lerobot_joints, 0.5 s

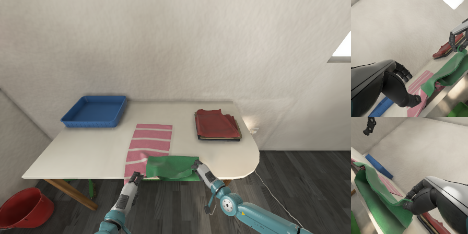R joints 13 32 -60 81 -109 -26 143, 440 -97 62, 60 35 -72, 62 36 70, 0, tips 15 40 124, 21 54 125, 2 53 124. L joints -31 17 -20 114 -85 -15 91, 336 155 117, 63 -11 -77, -76 14 -64, 51, tips 14 -14 124, 21 -80 125, 4 -80 125. Torso joints 449. Base. Head 0 42. Camera 113 0 712, 74 0 -67, 0 -100 0
{"right_j1.pos": 13.1, "right_j2.pos": 31.5, "right_j3.pos": -60.4, "right_j4.pos": 80.6, "right_j5.pos": -108.9, "right_j6.pos": -26.2, "right_j7.pos": 143.1, "right_grip.pos": 0, "right_thumb_x.pos": 14.8, "right_thumb_y.pos": 39.6, "right_thumb_z.pos": 123.7, "right_index_x.pos": 20.6, "right_index_y.pos": 54.1, "right_index_z.pos": 125.3, "right_middle_x.pos": 1.5, "right_middle_y.pos": 53.1, "right_middle_z.pos": 124.3, "left_j1.pos": -30.9, "left_j2.pos": 17.4, "left_j3.pos": -20.4, "left_j4.pos": 114.0, "left_j5.pos": -84.9, "left_j6.pos": -15.3, "left_j7.pos": 91.1, "left_grip.pos": 53, "left_thumb_x.pos": 14.5, "left_thumb_y.pos": -13.7, "left_thumb_z.pos": 124.2, "left_index_x.pos": 21.2, "left_index_y.pos": -79.9, "left_index_z.pos": 125.3, "left_middle_x.pos": 4.0, "left_middle_y.pos": -80.2, "left_middle_z.pos": 125.3, "t1.pos": 448.5, "forward.pos": 0.0, "left.pos": 0.0, "turn_left.pos": 0.0, "pan.pos": 0.0, "tilt.pos": 42.1}

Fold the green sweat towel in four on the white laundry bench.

{"right_j1.pos": 17.8, "right_j2.pos": 31.0, "right_j3.pos": -71.3, "right_j4.pos": 69.5, "right_j5.pos": -120.9, "right_j6.pos": -39.0, "right_j7.pos": 160.2, "right_grip.pos": 0, "right_thumb_x.pos": 19.9, "right_thumb_y.pos": 76.0, "right_thumb_z.pos": 103.5, "right_index_x.pos": 19.2, "right_index_y.pos": 29.0, "right_index_z.pos": 112.0, "right_middle_x.pos": 4.4, "right_middle_y.pos": 42.0, "right_middle_z.pos": 118.2, "left_j1.pos": -30.8, "left_j2.pos": 17.4, "left_j3.pos": -20.4, "left_j4.pos": 114.0, "left_j5.pos": -84.8, "left_j6.pos": -15.3, "left_j7.pos": 91.0, "left_grip.pos": 54, "left_thumb_x.pos": 14.6, "left_thumb_y.pos": -13.4, "left_thumb_z.pos": 124.2, "left_index_x.pos": 21.2, "left_index_y.pos": -80.1, "left_index_z.pos": 125.4, "left_middle_x.pos": 4.0, "left_middle_y.pos": -80.3, "left_middle_z.pos": 125.3, "t1.pos": 448.3, "forward.pos": -0.1, "left.pos": 0.1, "turn_left.pos": 0.0, "pan.pos": 0.0, "tilt.pos": 42.1}
